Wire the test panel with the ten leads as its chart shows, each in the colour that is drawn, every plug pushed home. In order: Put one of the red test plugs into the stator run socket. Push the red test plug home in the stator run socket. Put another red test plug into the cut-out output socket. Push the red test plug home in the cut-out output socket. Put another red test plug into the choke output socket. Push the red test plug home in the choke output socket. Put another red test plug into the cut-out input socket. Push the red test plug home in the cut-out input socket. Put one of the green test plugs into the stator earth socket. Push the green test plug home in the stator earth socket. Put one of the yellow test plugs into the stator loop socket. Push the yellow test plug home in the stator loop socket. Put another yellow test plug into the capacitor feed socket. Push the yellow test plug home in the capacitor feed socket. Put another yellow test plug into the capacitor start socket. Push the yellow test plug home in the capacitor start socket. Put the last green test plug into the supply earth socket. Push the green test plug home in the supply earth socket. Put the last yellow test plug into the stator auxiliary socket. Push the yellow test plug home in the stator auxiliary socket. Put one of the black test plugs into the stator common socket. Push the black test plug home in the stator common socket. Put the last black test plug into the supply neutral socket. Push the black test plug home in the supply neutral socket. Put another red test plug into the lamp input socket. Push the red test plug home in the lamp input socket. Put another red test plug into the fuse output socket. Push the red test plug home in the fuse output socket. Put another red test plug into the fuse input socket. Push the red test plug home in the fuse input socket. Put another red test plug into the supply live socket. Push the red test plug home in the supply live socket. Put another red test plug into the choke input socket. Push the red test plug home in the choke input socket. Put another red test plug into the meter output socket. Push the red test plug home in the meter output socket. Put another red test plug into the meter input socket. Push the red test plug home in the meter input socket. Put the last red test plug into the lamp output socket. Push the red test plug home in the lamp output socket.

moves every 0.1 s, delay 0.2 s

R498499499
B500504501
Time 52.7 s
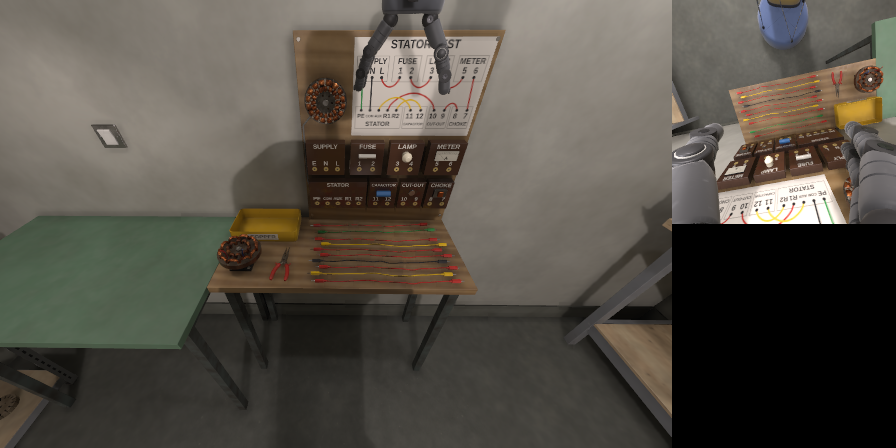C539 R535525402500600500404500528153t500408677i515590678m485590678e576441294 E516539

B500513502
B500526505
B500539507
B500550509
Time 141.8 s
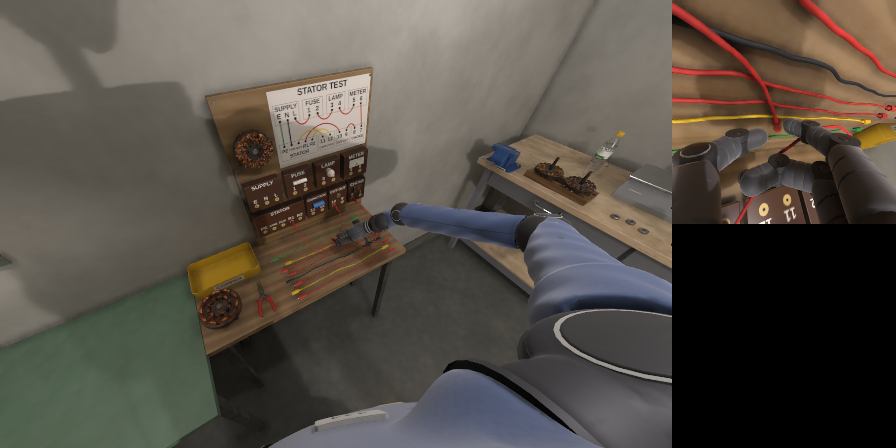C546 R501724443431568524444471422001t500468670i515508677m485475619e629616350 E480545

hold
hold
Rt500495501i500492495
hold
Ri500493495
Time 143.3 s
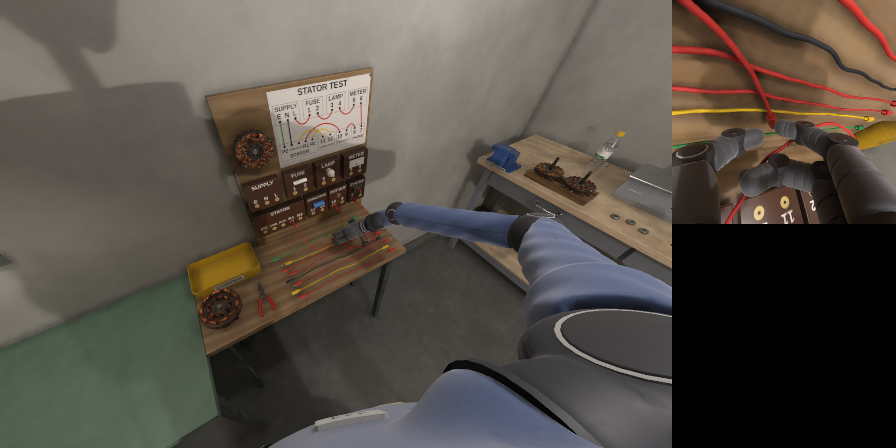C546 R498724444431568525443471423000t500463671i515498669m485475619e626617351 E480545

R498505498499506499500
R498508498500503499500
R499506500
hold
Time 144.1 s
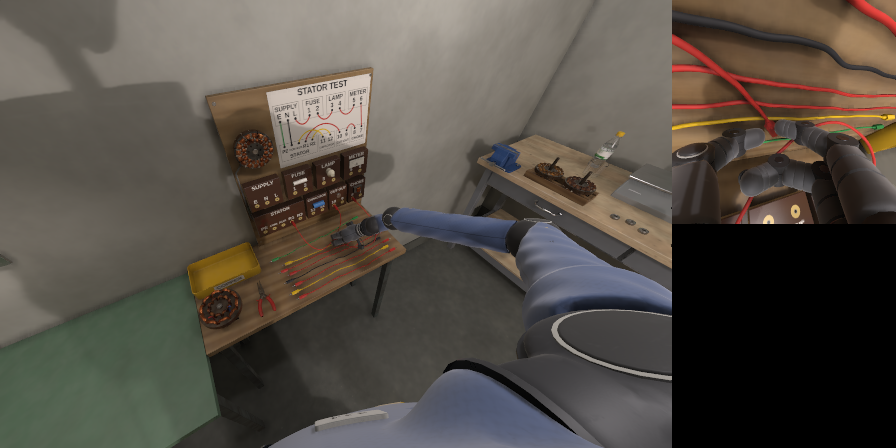C546 R497728445437570532434472431000t500465669i515498668m485475619e626620350 E480545

Rt500515501
Rt500515502i500501502
Rt500515501
Rt500517498
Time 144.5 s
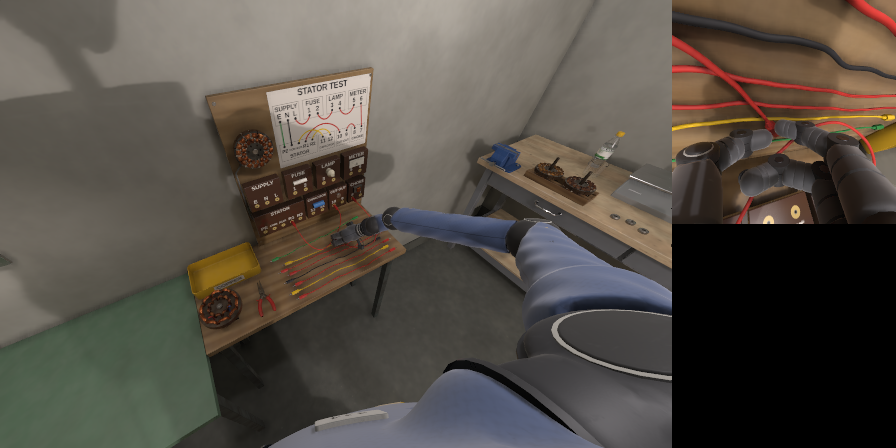C546 R497728445437570532434472431000t500476668i515498669m485475619e626620350 E480545

Rt500521493i500498499
Rt500523490i500493496
Rt500523490i500486492
Rt500523490i500483490
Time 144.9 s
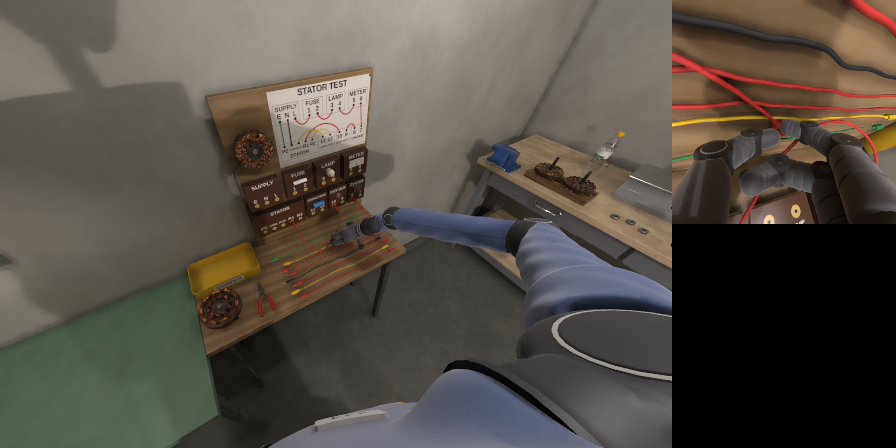C546 R497727445437570532434472431000t500486672i515506673m485475619e626620350 E480545

Rt500521490
Rt500517492i500482490
hold
hold
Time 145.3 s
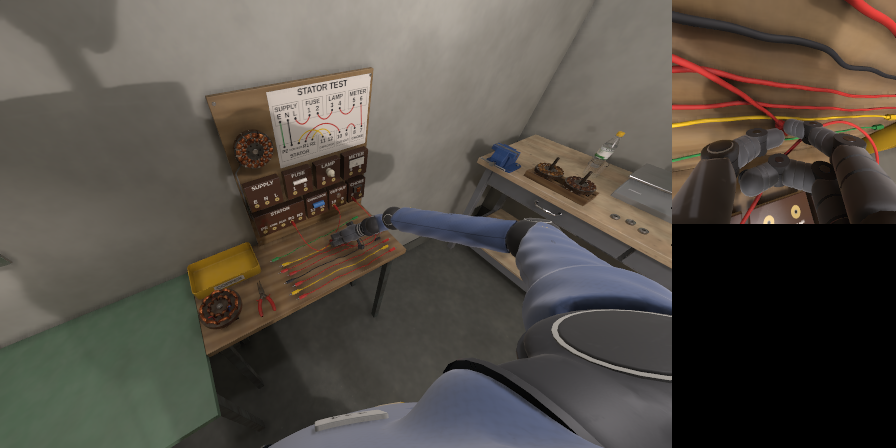C546 R497728445437570532434472431000t500489673i515509673m485475619e626620350 E480545

R499499498
R499498498
hold
R499497499
R499496499
R499495499
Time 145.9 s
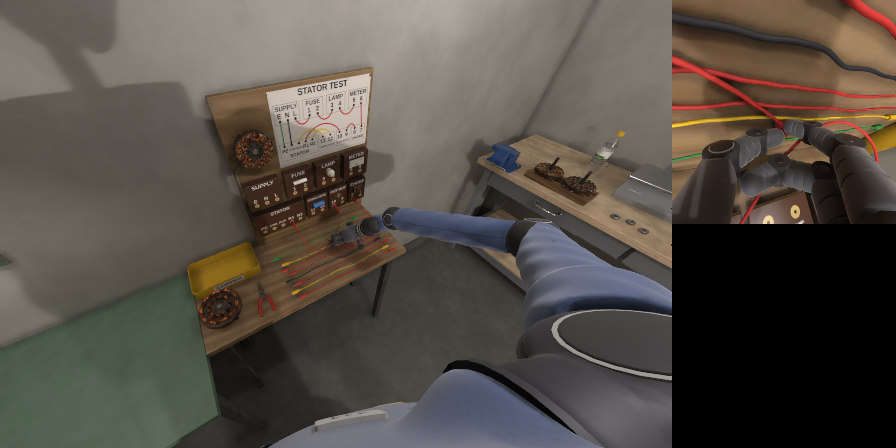C546 R497727444437570532434472431000t500489673i515509673m485475619e626620350 E480545

R500495499
R500493499
R500491499
hold
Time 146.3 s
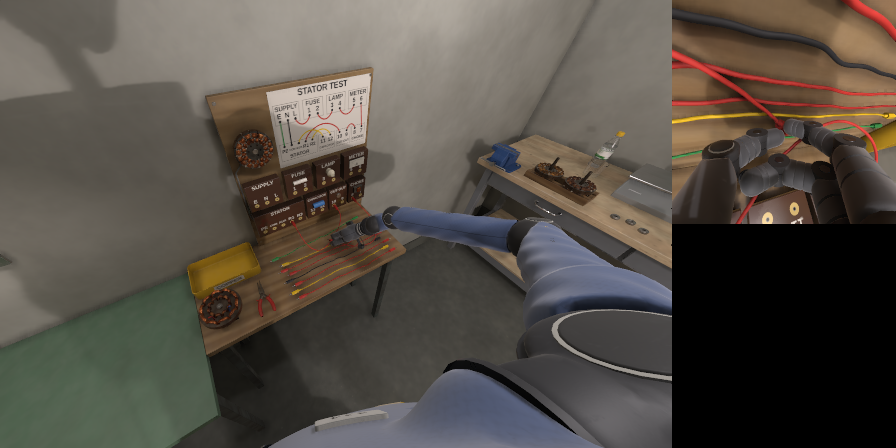C546 R497726444437570532434472431000t500489673i515509673m485475619e626620350 E480545

R499496499
hold
hold
hold
R500498499
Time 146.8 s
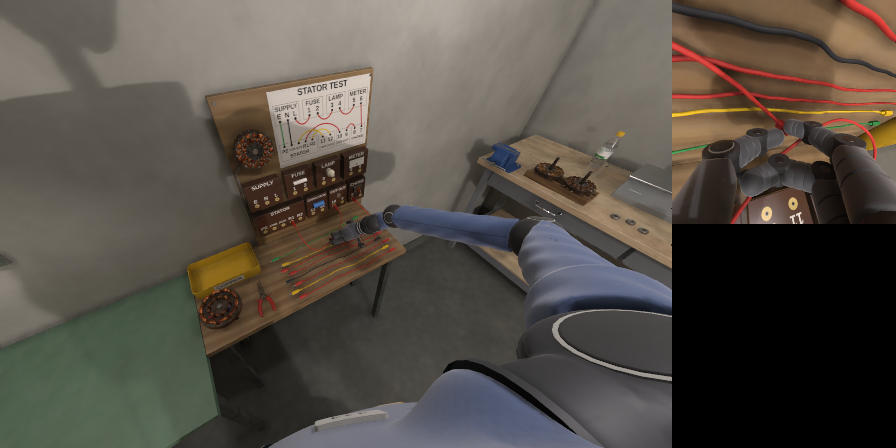C546 R497725444437570532434472431000t500489673i515509673m485475619e627619350 E480545

hold
R500498500
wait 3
R508493495
R518488490
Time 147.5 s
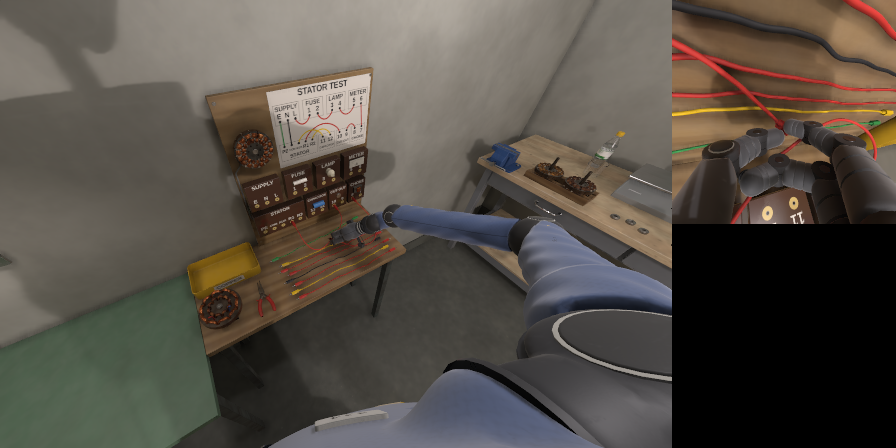C546 R497724445437570532434472431000t500489673i515509673m485475619e627619350 E480545

R528487486
R534490483e528484486
R537492479500501501500e530484483
R536492475500503501500e532484479
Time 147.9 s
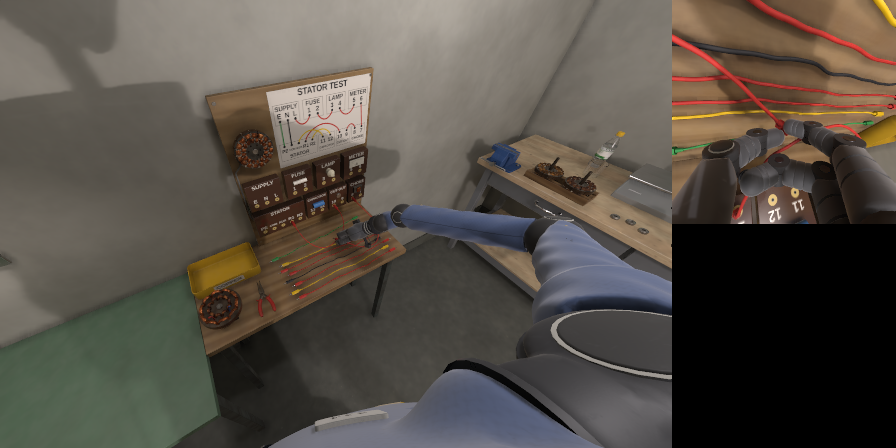C546 R506721441437570532433472431000t500489673i515509673m485475619e634616347 E480545

R533490467499506501500
R530487461498510501500
R526484468498515501500
R522482482498518502500
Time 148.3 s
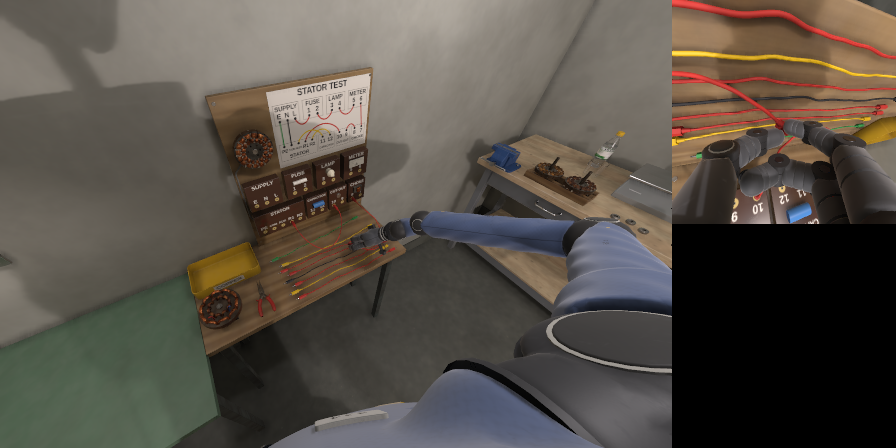C546 R522717427439570537428470438000t500489673i515509673m485475619e651606334 E480545

R518481502498519502500
R514481518499519502500
R509481530499519502500
R504482536498518502500
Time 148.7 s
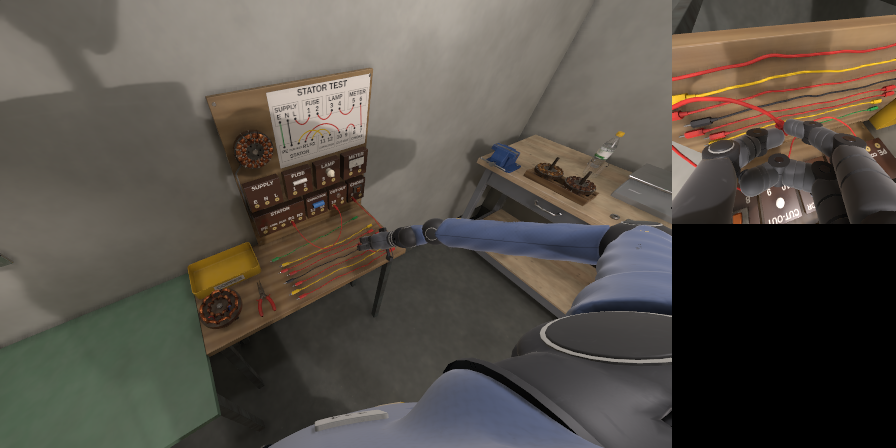C546 R530710426448570549416467457000t500489673i515509673m485475619e657602330 E480545

R497484540499515501500e484507516
R490488540500511501500
R484493537500506500500
R481496534500503500500
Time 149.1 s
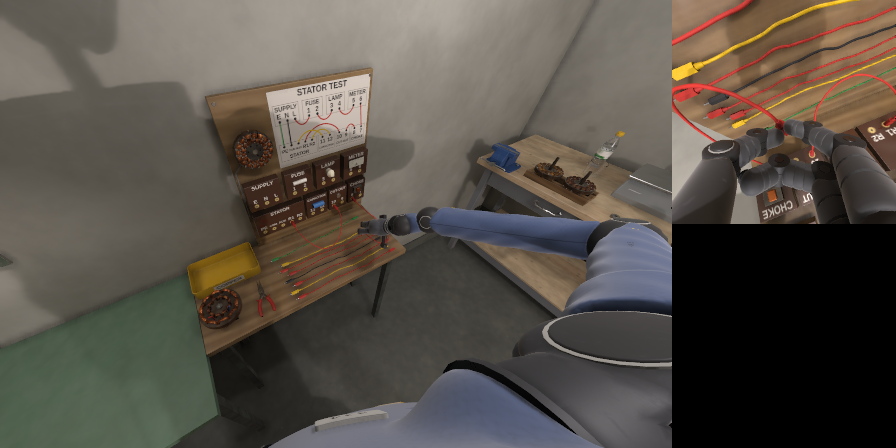C546 R531704442459570558409464478000t500489673i515509673m485475619e654603333 E480545

R481497532500502500500
R481498531
R481497531
R481497529500501500500e473509520
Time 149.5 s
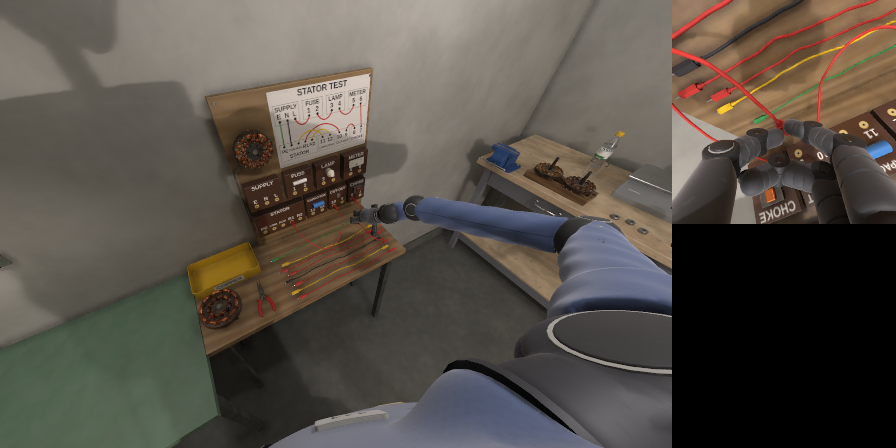C546 R524703458461570560409463483000t500489673i515509673m485475619e642611342 E480545

R483497525e476506518
R486497521501501499500
R490498514501501499500
R494498508
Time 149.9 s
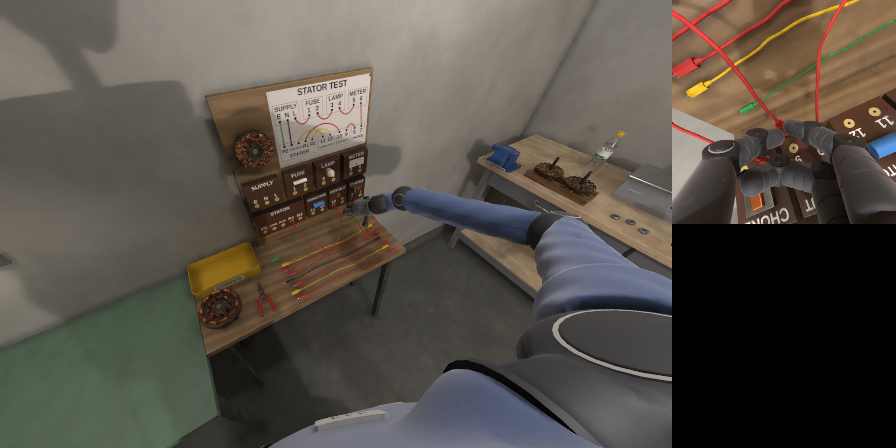C546 R517703469461570560408463484000t500489673i515509673m485475619e634613348 E480545

R497498503
hold
hold
hold
